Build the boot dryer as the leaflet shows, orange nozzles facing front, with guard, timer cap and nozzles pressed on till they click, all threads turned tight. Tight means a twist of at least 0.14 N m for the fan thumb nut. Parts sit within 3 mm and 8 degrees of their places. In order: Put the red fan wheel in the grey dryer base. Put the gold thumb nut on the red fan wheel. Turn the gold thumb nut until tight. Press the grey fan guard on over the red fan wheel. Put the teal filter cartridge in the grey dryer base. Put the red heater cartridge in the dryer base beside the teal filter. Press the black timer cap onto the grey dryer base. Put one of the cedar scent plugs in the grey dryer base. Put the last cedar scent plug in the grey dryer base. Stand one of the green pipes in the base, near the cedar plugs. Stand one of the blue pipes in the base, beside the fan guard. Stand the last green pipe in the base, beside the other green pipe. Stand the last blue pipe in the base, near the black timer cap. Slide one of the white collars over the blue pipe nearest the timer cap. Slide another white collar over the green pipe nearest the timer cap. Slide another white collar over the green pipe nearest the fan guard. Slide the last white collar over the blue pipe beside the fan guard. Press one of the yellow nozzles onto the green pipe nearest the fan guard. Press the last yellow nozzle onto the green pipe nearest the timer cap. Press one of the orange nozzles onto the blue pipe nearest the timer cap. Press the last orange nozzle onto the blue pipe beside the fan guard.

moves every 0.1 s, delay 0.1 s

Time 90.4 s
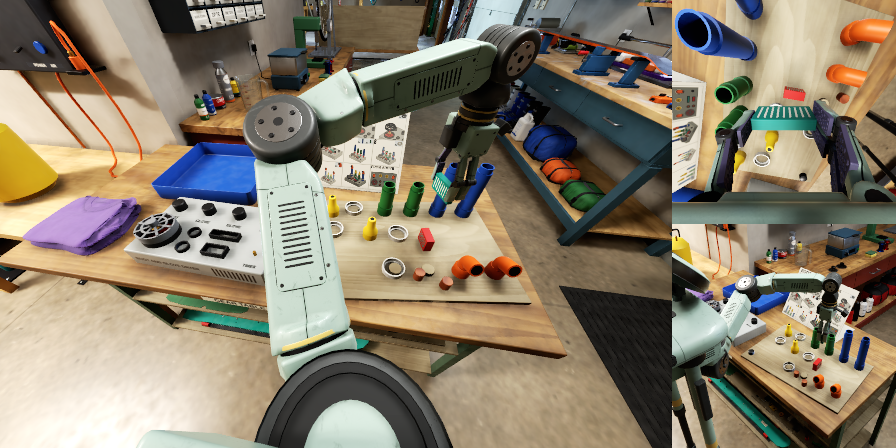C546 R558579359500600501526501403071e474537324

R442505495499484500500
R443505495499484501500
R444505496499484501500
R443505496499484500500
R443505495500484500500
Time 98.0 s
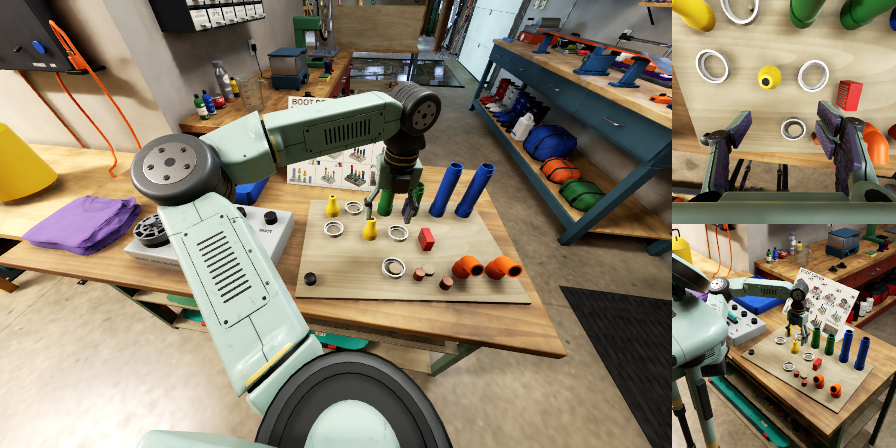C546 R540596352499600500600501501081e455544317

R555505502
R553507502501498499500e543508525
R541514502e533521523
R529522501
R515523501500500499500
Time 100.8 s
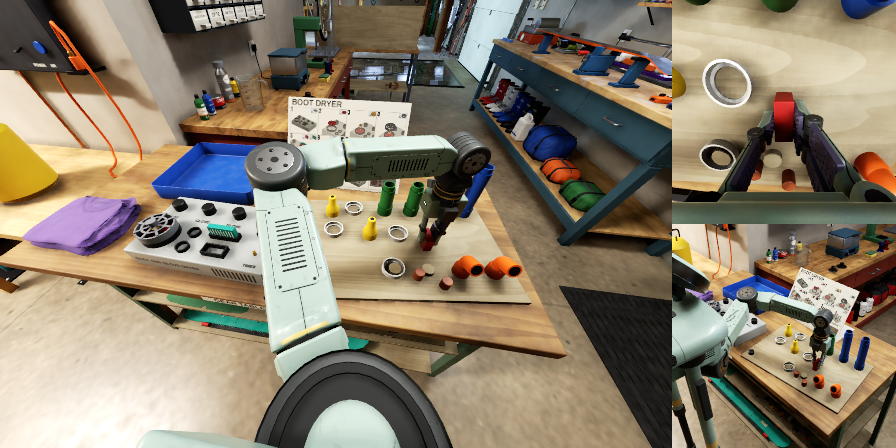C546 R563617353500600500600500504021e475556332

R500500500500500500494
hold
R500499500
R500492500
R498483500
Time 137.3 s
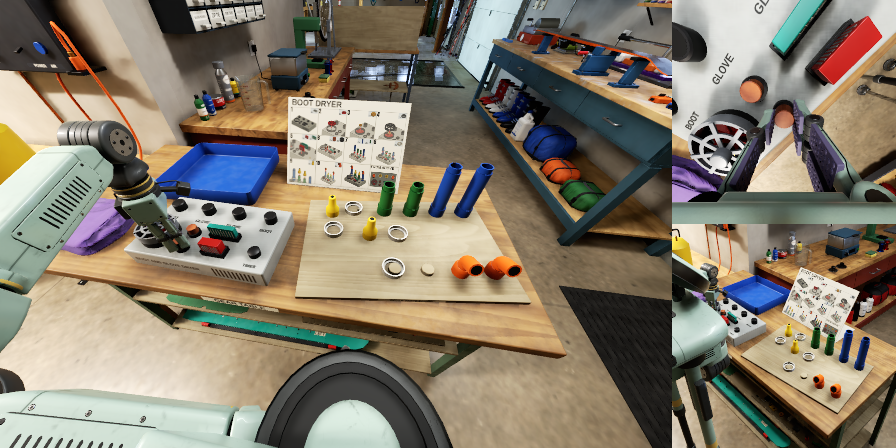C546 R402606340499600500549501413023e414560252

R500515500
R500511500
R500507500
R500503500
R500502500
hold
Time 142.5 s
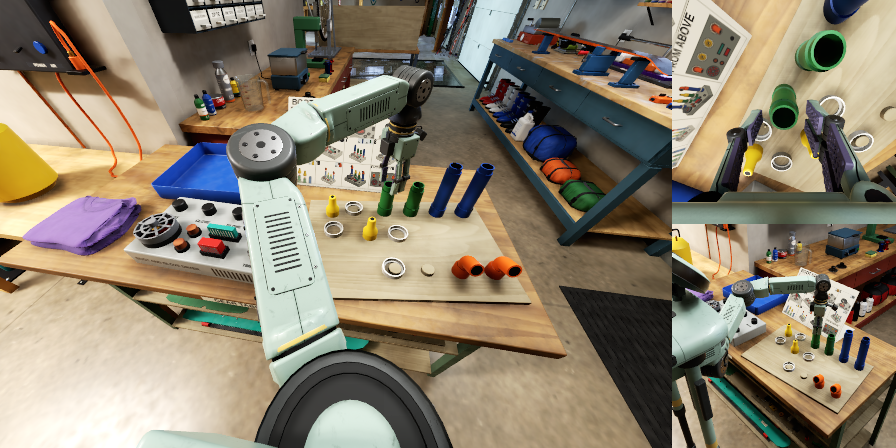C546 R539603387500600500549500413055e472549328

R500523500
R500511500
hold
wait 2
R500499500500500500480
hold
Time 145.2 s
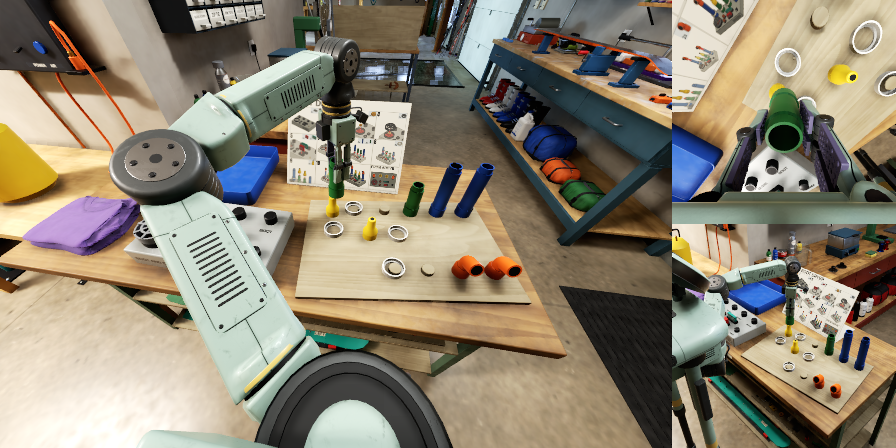C546 R491583382501600501554500416039e445542308

R444495494499497500500
R443495494500497501500
R443495494500497501500
R444495494
R444496494500498500500
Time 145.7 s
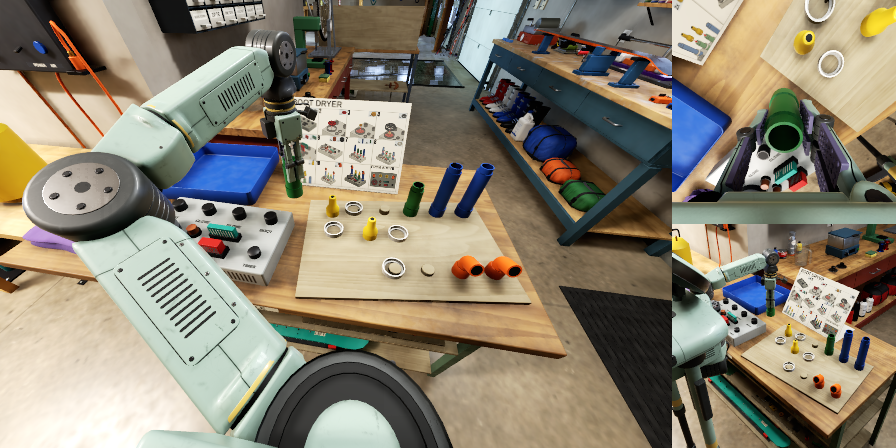C546 R464581379500600500557500418039e435543297

R444496494500497500500
R444495494
R442495494500497501500
R445495494
R443495493500498501500
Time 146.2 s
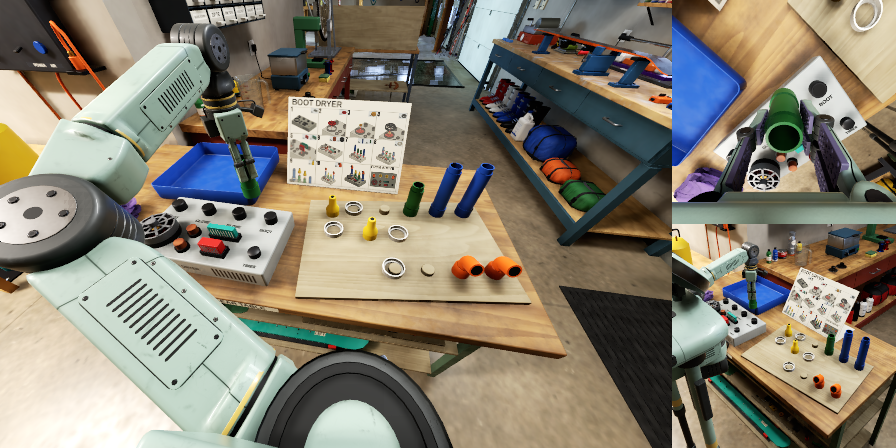C546 R431578375500600500561500421039e429544290

R445496493500498500500
R447496494500498500500
R454502496
R466514497500499501500
R479521498
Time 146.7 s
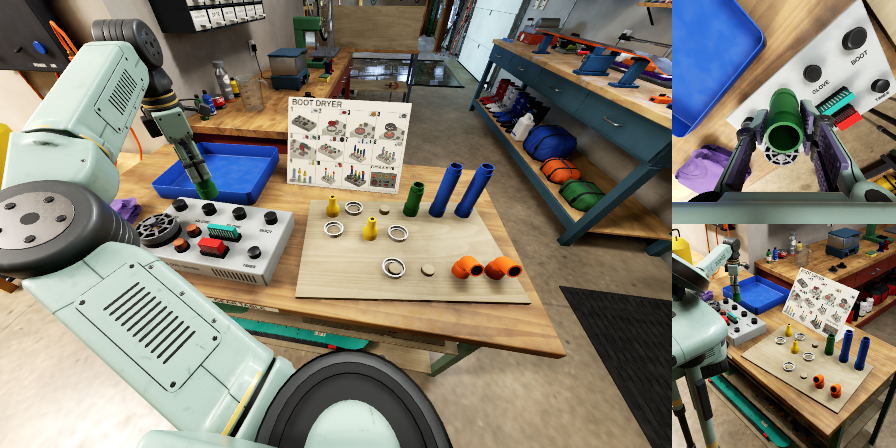C546 R409579373501600500563500423039e428546289

R491520500
R499513501
R501507500
hold
hold
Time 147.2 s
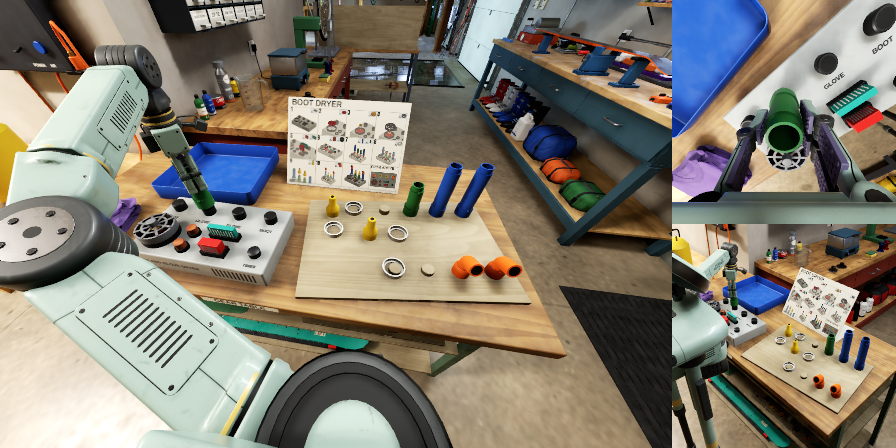C546 R406586373500600500563500423039e427549288

hold
R500502501
R500504501
R500507500
R500508500
R500510500
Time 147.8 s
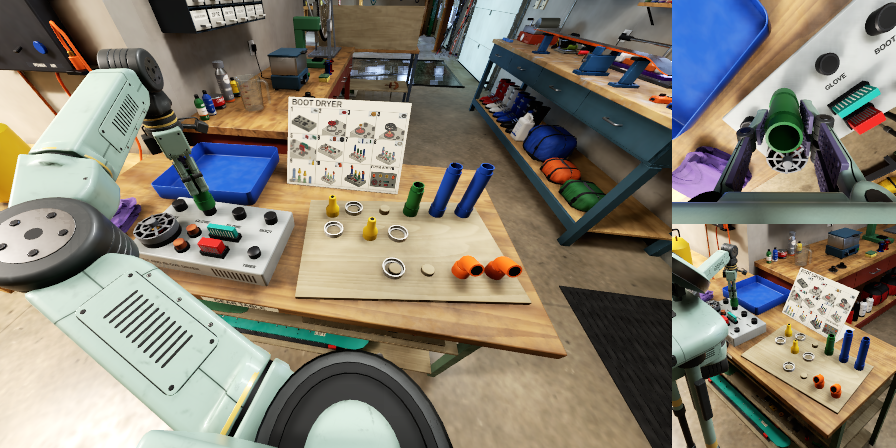C546 R406588373500600500563500423039e426551288

R500511500
R500515500
R500519500
R500523501
R499523501
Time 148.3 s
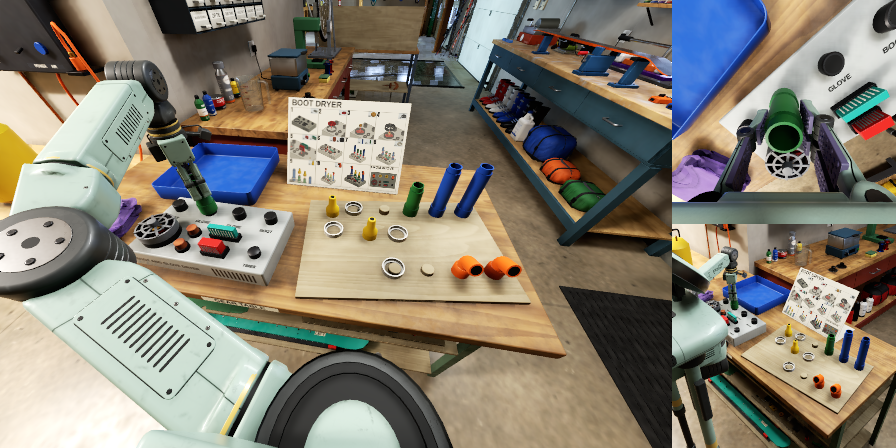C546 R406592373500600501564501423039e424553287

R500517500
R500514500
R500509500
R500504500
R500503500
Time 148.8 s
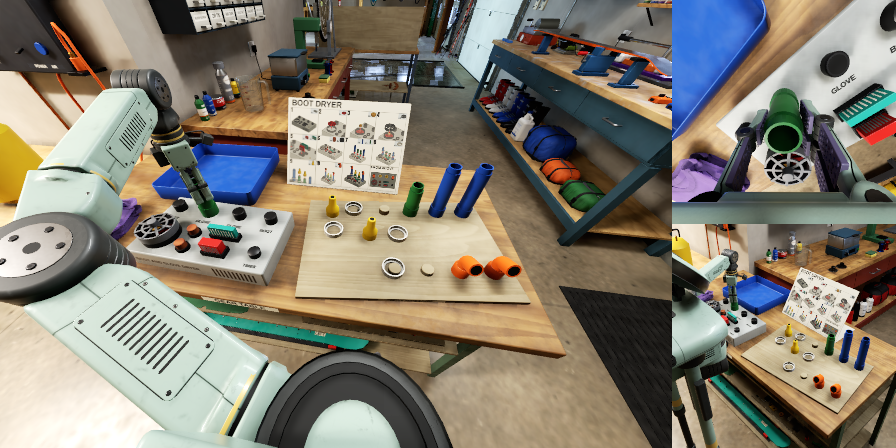C546 R406594373500600501564501423039e424553286

R500502500
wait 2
R500501500499500499517
R500500500
R500499500
R500497500
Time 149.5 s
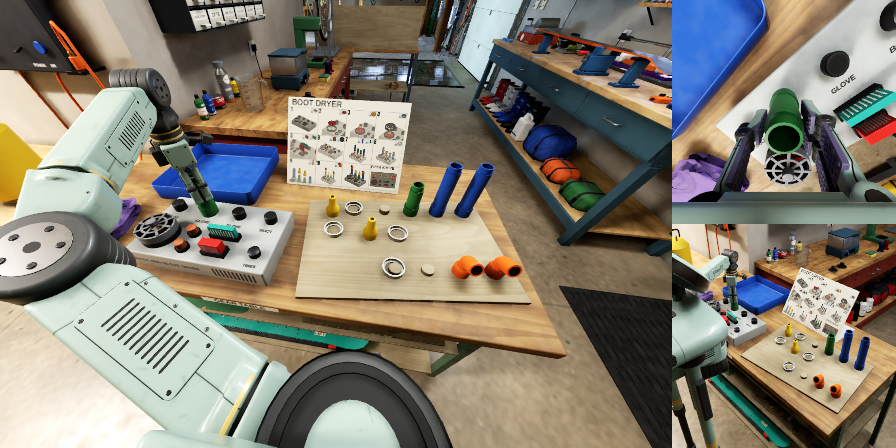C546 R406594373500600500564500423049e424553287

R500491500
R500483500
R501470500
R504459500
R513453501
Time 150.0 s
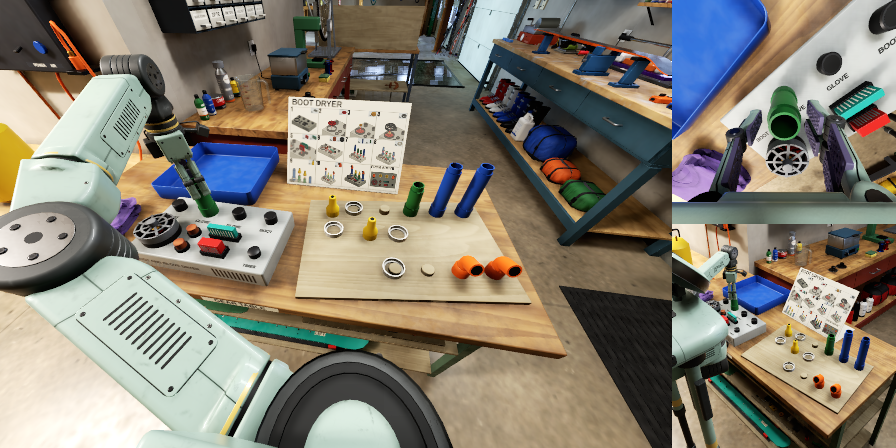C546 R407585373501600500564500423056e428548289

R524455502500501500500
R538467503500502500500
R549480504500503501500
R554492504500503500500
R555497504500503500500
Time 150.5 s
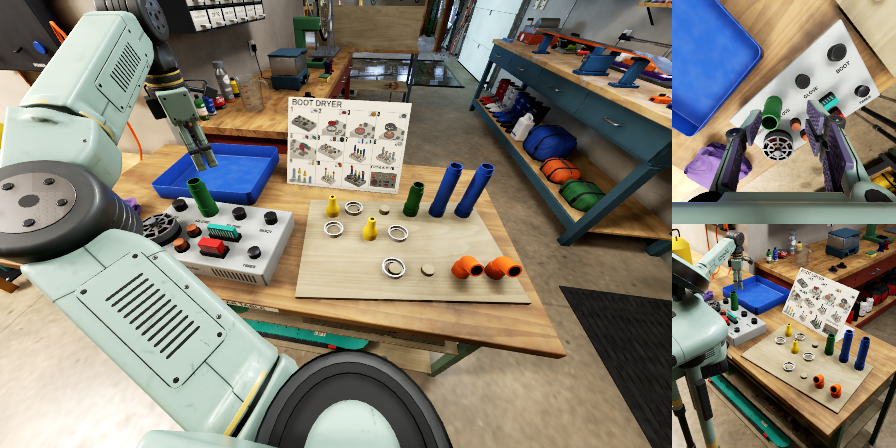C546 R424567374500600501561501421056e432540290

R556499504500503499500
R556499504500503499500
R556500504499503499500
R557500505499504500500
R557499505500504500500
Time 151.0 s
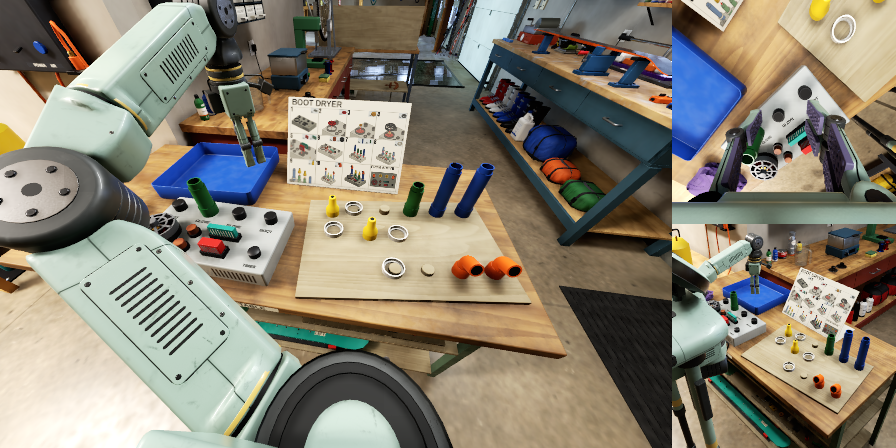C546 R454567376500600500557500418056e436537295

R556499504500504499500
R556499504500504499500
R556499505500504500500
R557499505500504500500
R557499504500504499500
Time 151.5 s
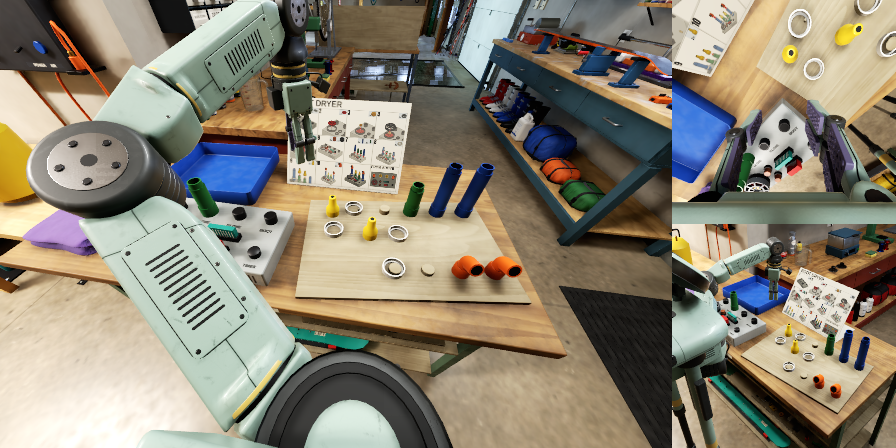C546 R483566379499600500551500414056e446535304

R557499504500504499500
R556499504500503500500
R556499504500504500500
R555499504501504499500
R556500505501504499500
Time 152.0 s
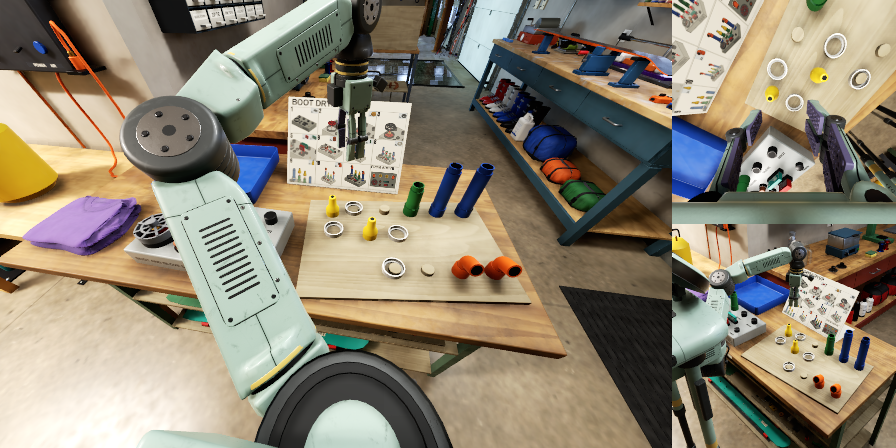C546 R513566381499600500544500410056e461533315

R555500504500504500500
R556499504500503500500
R556499504500503500500
R556499504501503499500
R556499504501504499500
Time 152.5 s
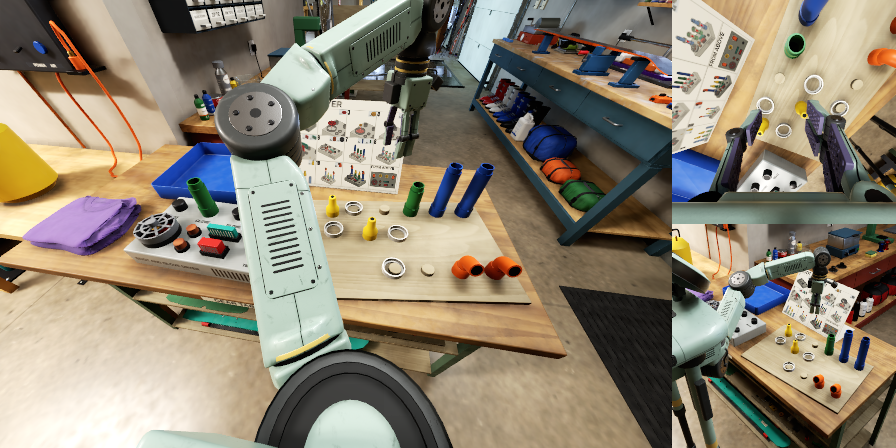C546 R542565383499600499539500408056e484533325

R556500505
R557500505500503500500
R555500504500503500500
R552502503
R541510503501501500500
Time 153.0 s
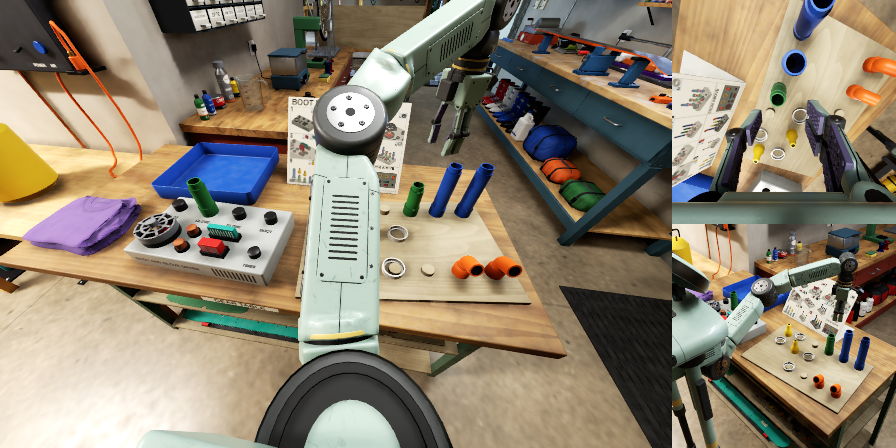C546 R571565385500600499533499406056e513536328

R528519503
R514521503
R505518501
R500509500
hold
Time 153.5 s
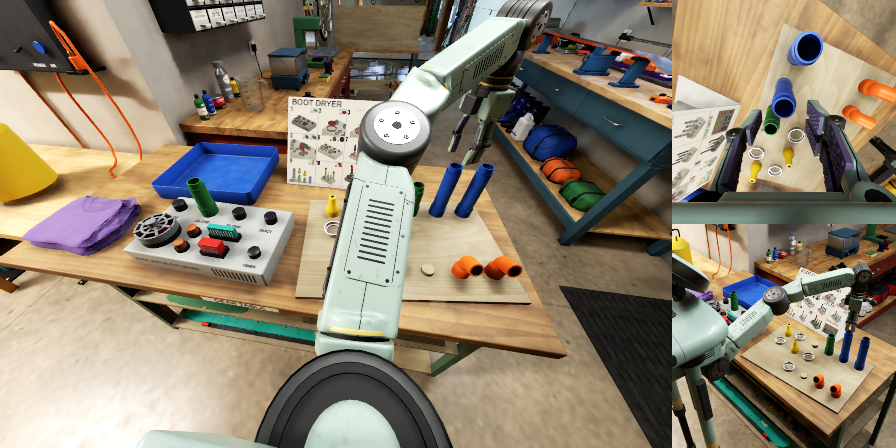C546 R582573386499600500533500406056e518540329

hold
hold
R500508500
R500518501
R500531501
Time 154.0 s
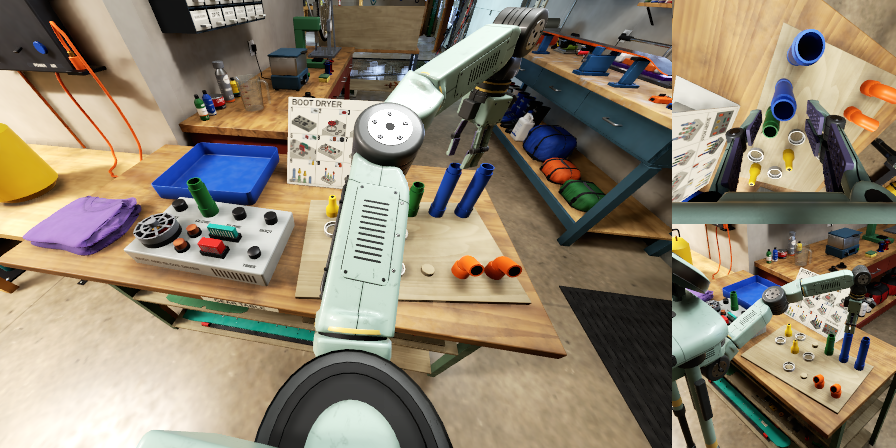C546 R582577386500600500533500406056e516542330

R500539501
R500542500
R500541500
R500532500
R500522500
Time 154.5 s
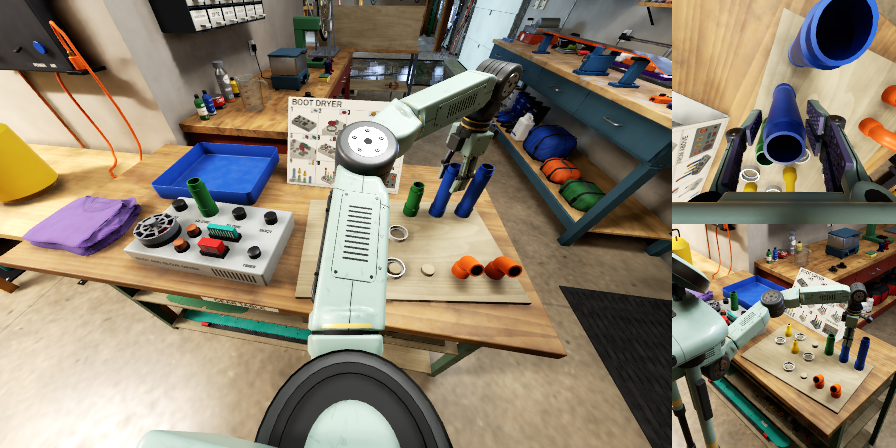C546 R582598387500600500533500406056e510550334

R500510500
hold
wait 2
R500500500500500500479
hold
hold
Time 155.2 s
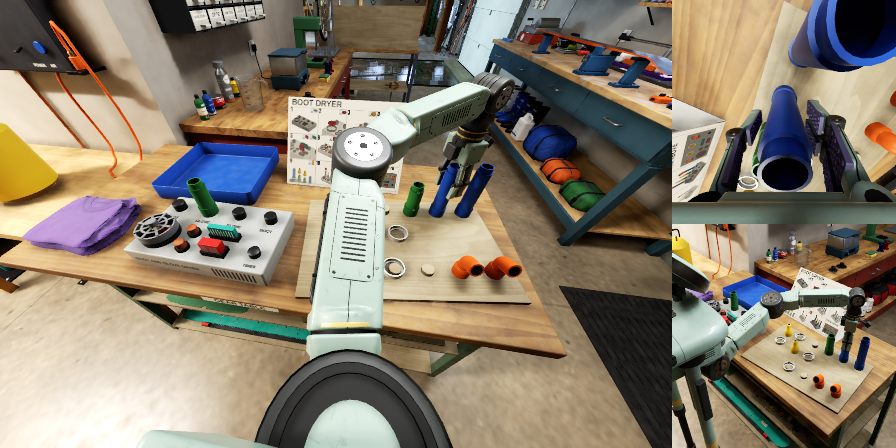C546 R582599387500600500533500406055e509551334

hold
hold
hold
hold
R500500500500500500495
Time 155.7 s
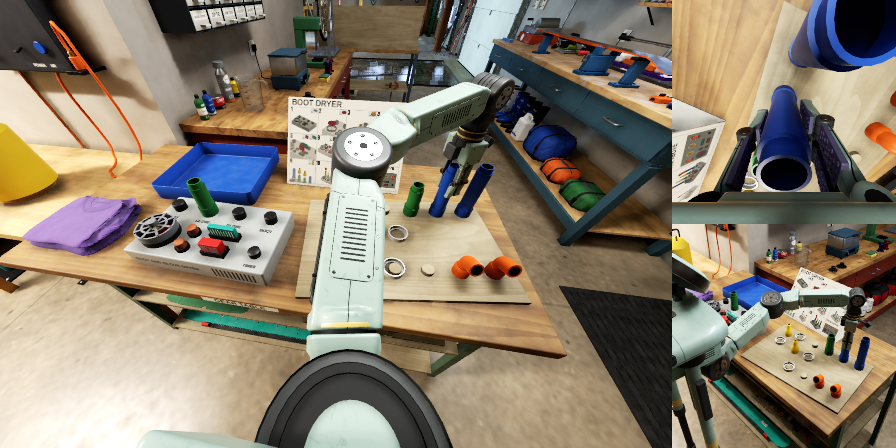C546 R582599387500600500533500406039e509551334

R500497500
R500491500
R500482500
R500473499
R500463499
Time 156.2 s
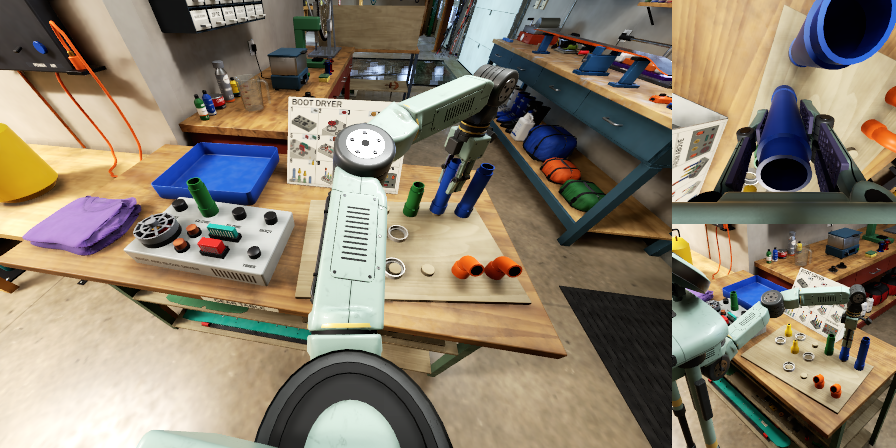C546 R582593386500600500533500406039e511548333

R499454500
R493449500
R484451500
R471459500
R459471500
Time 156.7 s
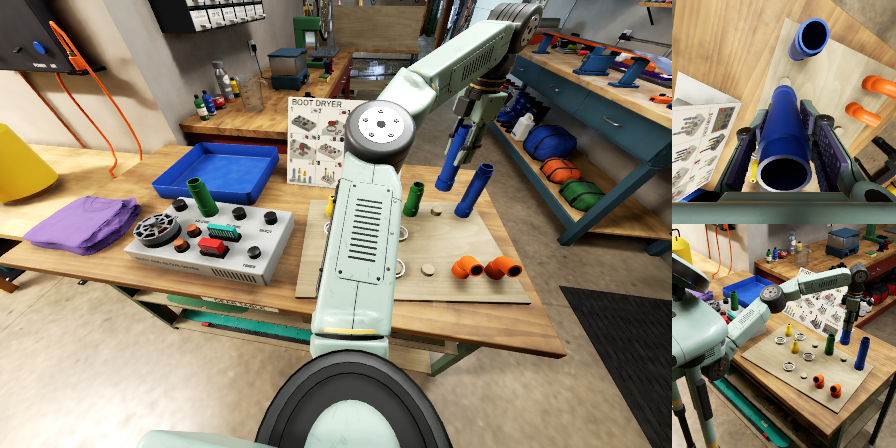C546 R575569386500600500533500406039e513538329

R450482500
R447492500
R445497500e452493493
R445501500e453495491
R445504500e455498490
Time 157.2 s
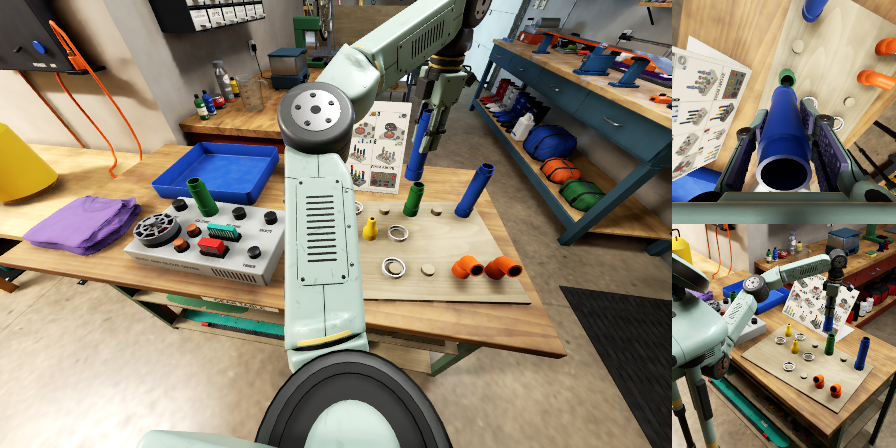C546 R545564386500600501533501406039e488533325

R447506500
R449507501
R453508501
R464507500
R476505500
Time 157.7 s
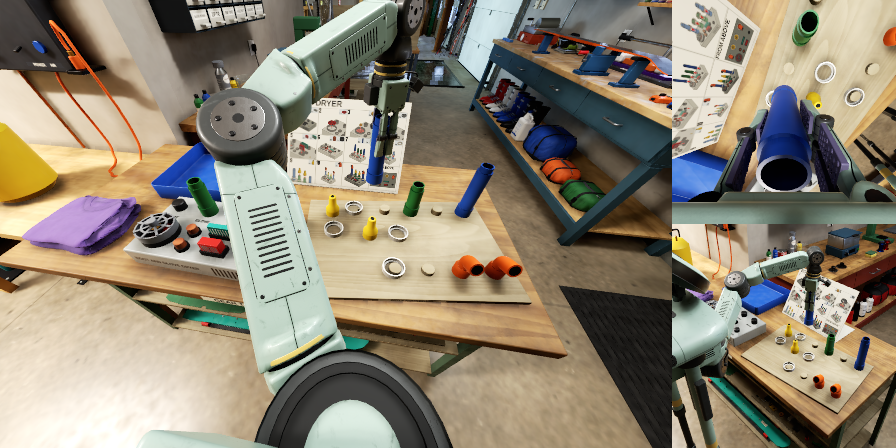C546 R523568386500600500533500406039e469535320

R486502500
R494501500
hold
hold
hold
B500502500
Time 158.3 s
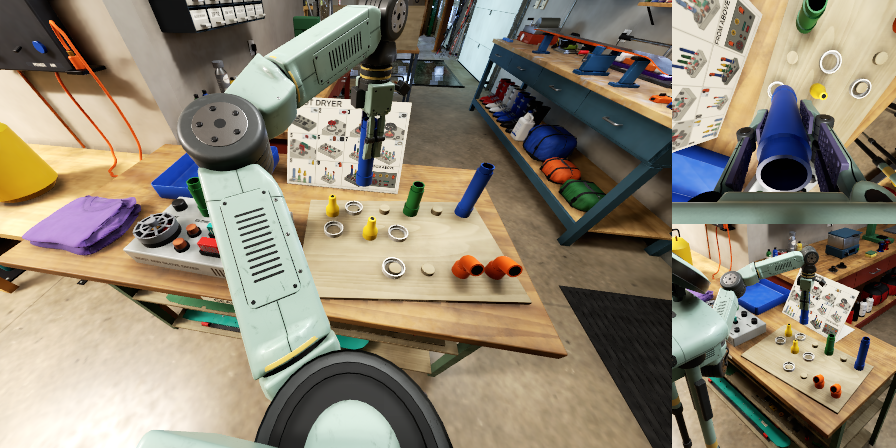C546 R520569386500600500533500406039e466535319

B499505500
B497510500
B495516500
B494522500
B492527500
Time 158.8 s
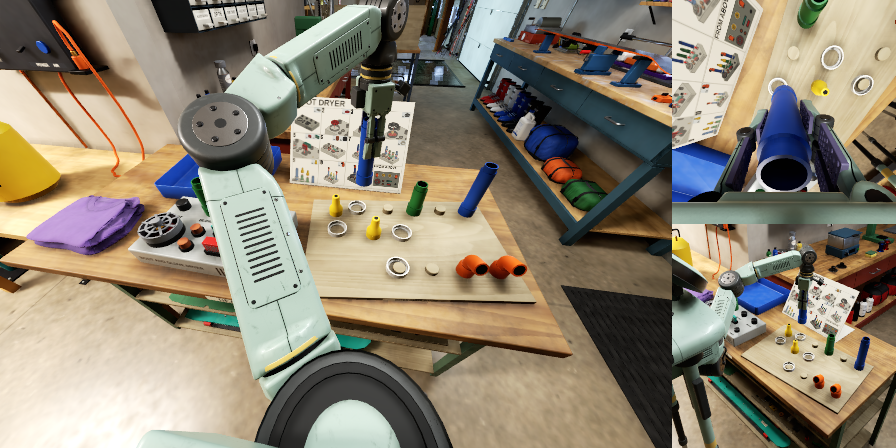C546 R520569386500600500533500406039e465535319

B491531500
B490535500
B490538500
B489540501
B488543501
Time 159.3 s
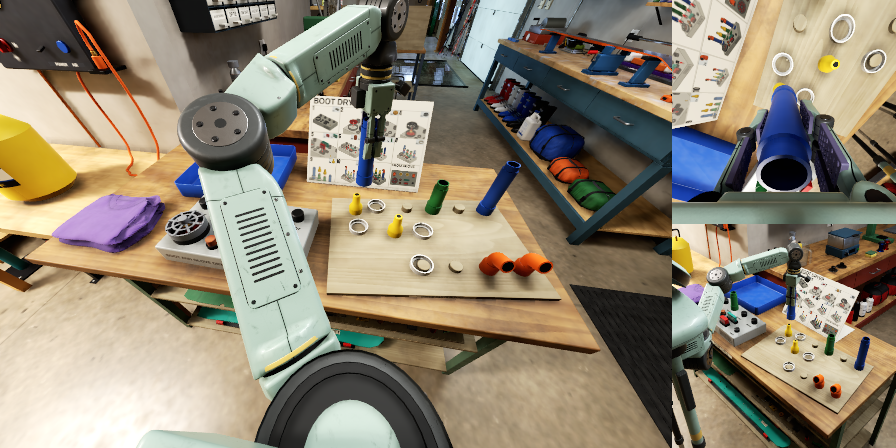C546 R520569386500600500533500406039e464535319

B488544500
B488544500
B488543500
B488543500
B488542500
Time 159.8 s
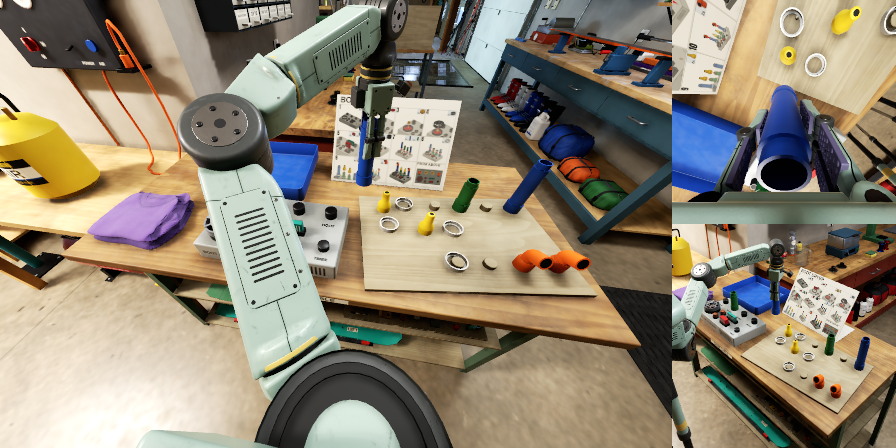C546 R520569386500600500533500406039e464535319

B489539501
B490536500
B492532500
B493527500
B494523500
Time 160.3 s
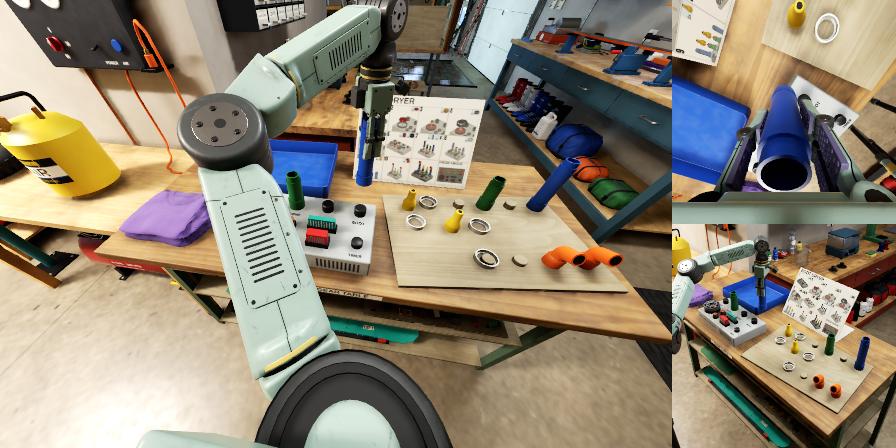C546 R520569386500600500533500406039e465535319

B495518500
B496512500
B498506500
hold
hold
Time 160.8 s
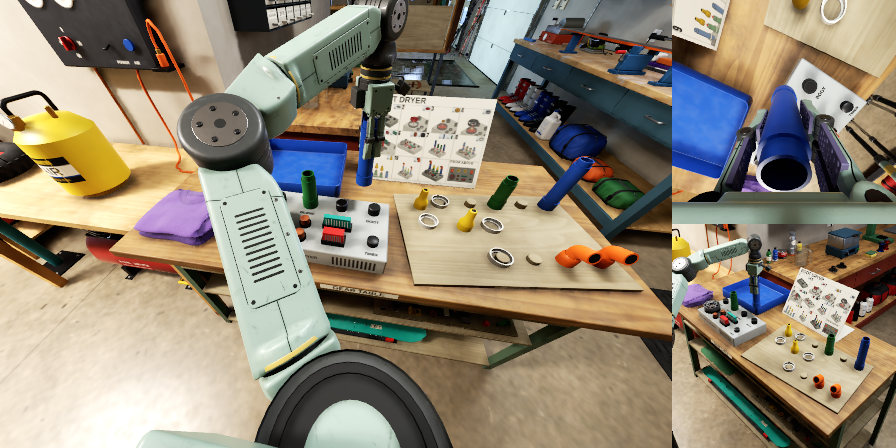C546 R520569386500600500533500406039e466535319

hold
hold
R494495500
R486490500
R475482500
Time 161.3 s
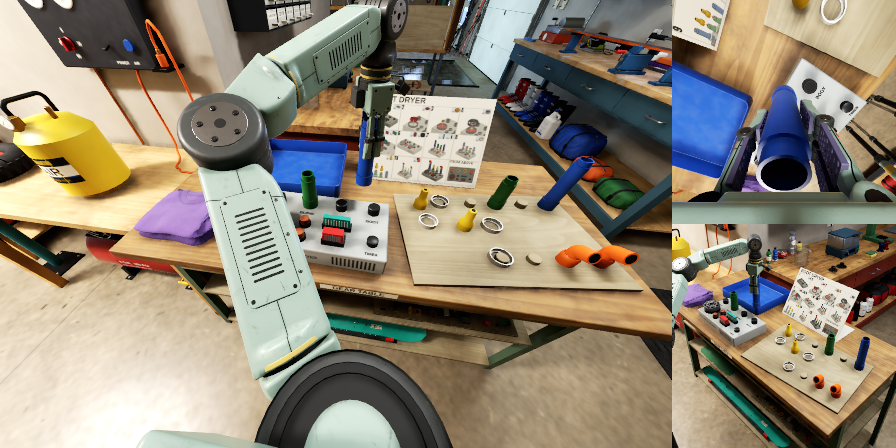C546 R518568386500600500533500406039e465534318

R466475500
R459472499
R454473499
R450478500
R447484500
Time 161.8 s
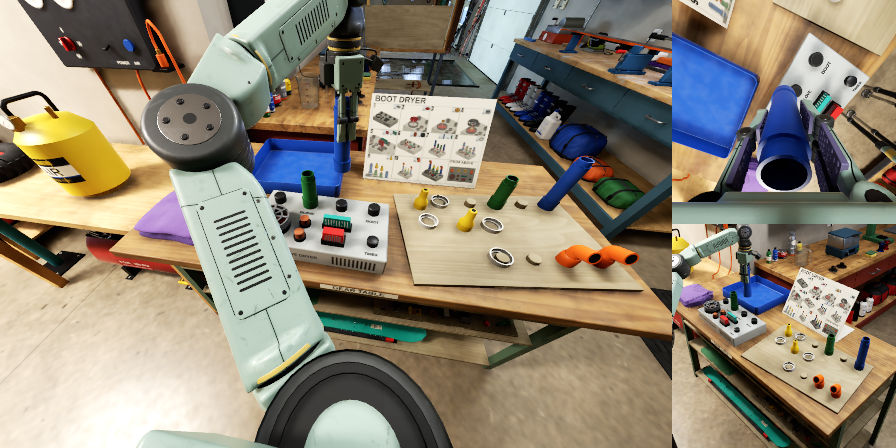C546 R495554386500600500533500406039e460530312

R446493500
R445500500
R445509500
R448517500
R456529500
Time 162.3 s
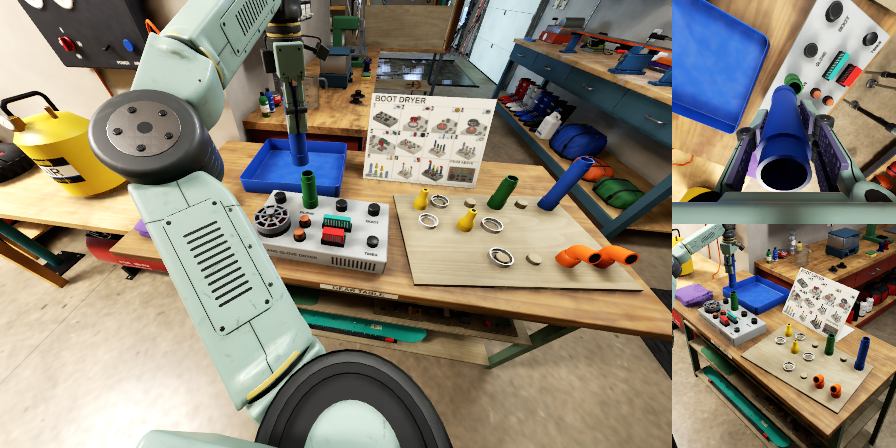C546 R470554386500600500533500406039e450533306

R465538500
R478543500
R489541500
R497532500
R499520500
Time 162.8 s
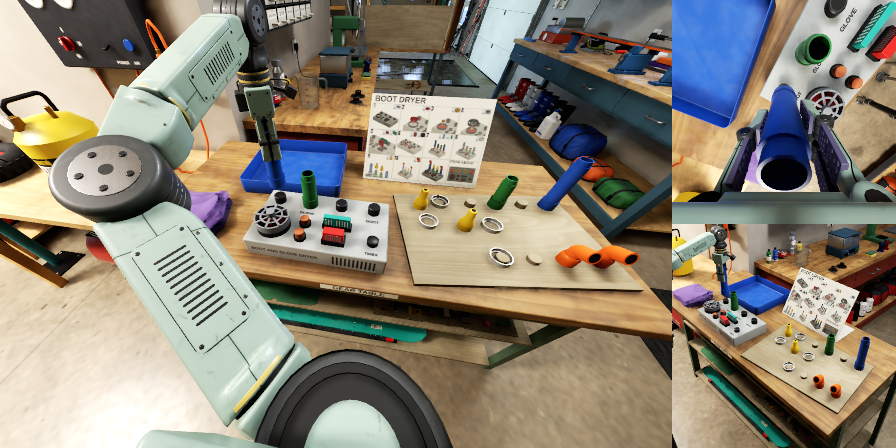C546 R457574386500600500533500406039e439542302

R500509500
hold
hold
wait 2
R500503500
R500506500
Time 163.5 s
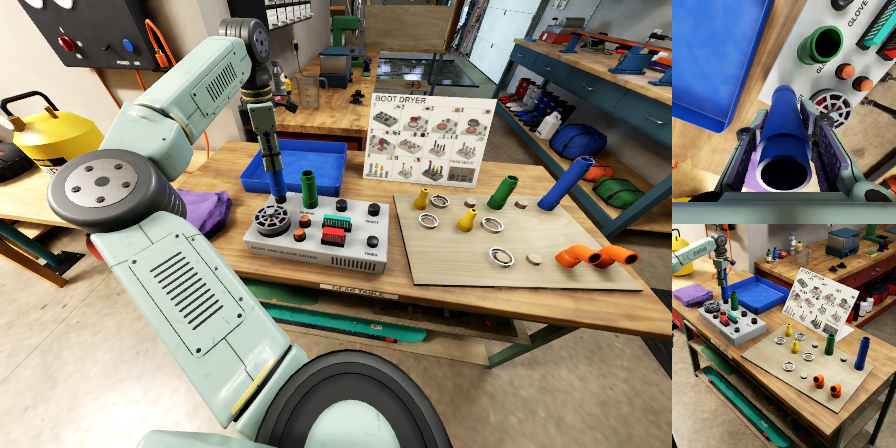C546 R457578386500600500533500406039e438544302

R500508500
R500508500
R500509500
R500511500
R500515500499501500500
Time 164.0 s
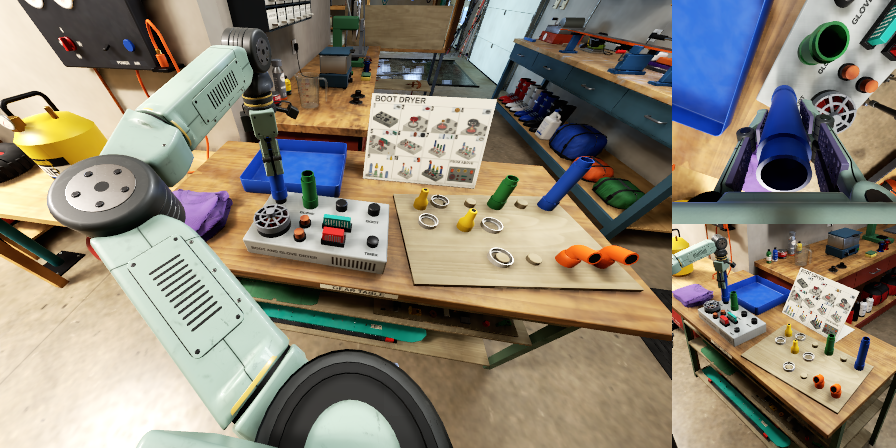C546 R457582386500600500533501406039e437546301

R500519500
R500521500
R499520500
R499514500
R500513500
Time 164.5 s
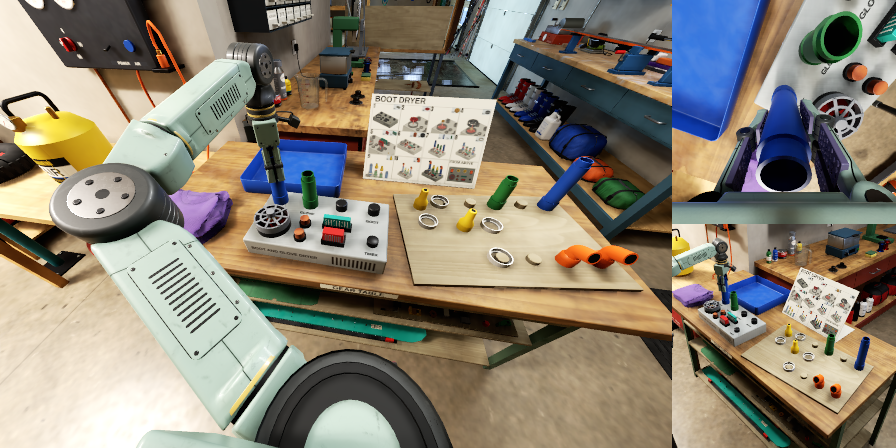C545 R457587387500600501532501405039e436548302

R500509500
R500504500
R500503500
hold
hold
